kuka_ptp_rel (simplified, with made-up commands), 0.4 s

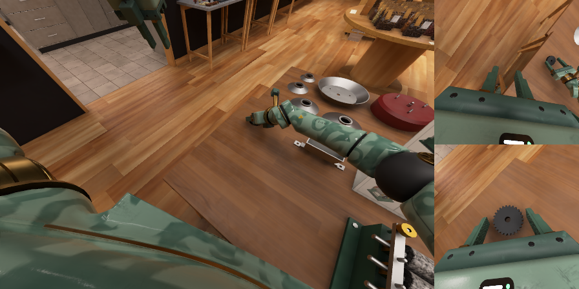R joints 82 6 -97 60 -135 39 24, 670 55 847, 56 42 -71, 60 -80 0, 80. L joints 146 62 -120 100 132 -100 75, 522 373 1148, 34 0 -94, 18 -98 6, 35. Torso joints 294. Base. Camera 150 29 1319, 53 23 -82, 40 -92 0

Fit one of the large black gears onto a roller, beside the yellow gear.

R: PTP_REL {A1 -0.79, A2 -0.90, A3 0.08, A4 -1.99, A5 0.63, A6 -1.01, A7 -0.84}
